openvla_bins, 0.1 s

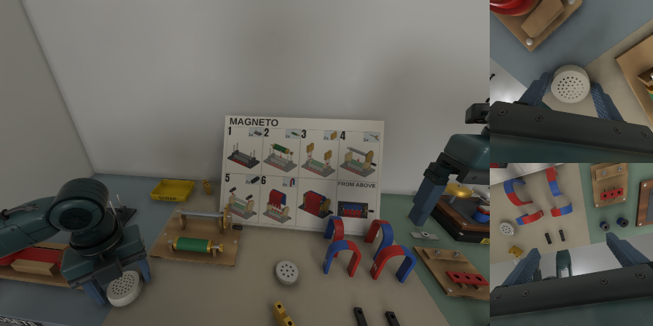R 314 81 286, 0 87 49, 99 6 -10, 110. L -238 242 395, 1 87 49, 85 -26 46, 70. Base. Camera 1240, 0 -87 -49

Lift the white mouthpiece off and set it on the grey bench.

128 128 128 128 128 128 255 128 128 128 128 128 128 168 128 128 128
